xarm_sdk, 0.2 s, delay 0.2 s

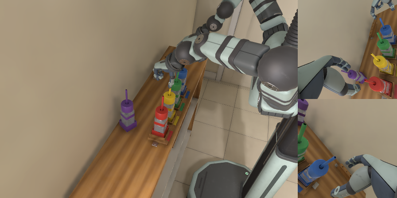R 441 -157 223, 1 0 -100, 100 0 1, 70, tips 12 -2 105, 20 80 105, 5 80 105, -8 34 55. L 442 192 311, 0 0 -100, -87 50 0, 46, tips 12 -10 104, 20 -68 105, 6 -68 105, -8 -34 55. Base. Camera 245 875 875, 26 -69 -68, -93 -37 2
right.set_servo_cartesian([440.6, -157.3, 223.0, 179.5, 0.2, 90.2])
right.set_gripper_position(738)
right.move_thumb(12.5, -2.3, 104.7)
right.move_index(19.9, 80.3, 105.5)
right.move_middle(5.2, 80.3, 105.2)
right.move_ring(-8.4, 33.6, 55.1)
left.set_servo_cartesian([441.9, 192.0, 310.6, -179.8, -0.1, -119.8])
left.set_gripper_position(480)
left.move_thumb(12.2, -10.1, 104.5)
left.move_index(19.5, -68.2, 105.4)
left.move_middle(5.6, -68.3, 105.3)
left.move_ring(-8.3, -33.6, 55.2)
base.move(0.0, 0.0, 0.0)

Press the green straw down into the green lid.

right.set_servo_cartesian([440.3, -157.7, 240.4, 179.5, 0.2, 90.2])
right.set_gripper_position(745)
right.move_thumb(13.1, -2.5, 104.6)
right.move_index(19.9, 80.6, 105.5)
right.move_middle(5.2, 80.5, 105.2)
right.move_ring(-8.4, 33.6, 55.2)
left.set_servo_cartesian([441.9, 191.6, 310.2, -179.8, -0.1, -119.8])
left.set_gripper_position(485)
left.move_thumb(12.4, -9.5, 104.5)
left.move_index(19.5, -68.4, 105.4)
left.move_middle(5.5, -68.6, 105.4)
left.move_ring(-8.3, -33.6, 55.3)
